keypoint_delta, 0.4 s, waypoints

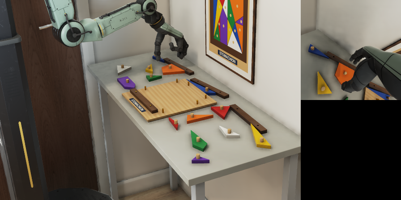R 34 763 2031, -8 100 -4, 91 9 42, 85, tips 19 6 148, 31 111 150, 8 110 149, -14 48 80. Base. Camera 834, -3 43 90, 100 6 0

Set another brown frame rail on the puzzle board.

R501502518535505515476495492t500517500i500484500m501482500r500500499
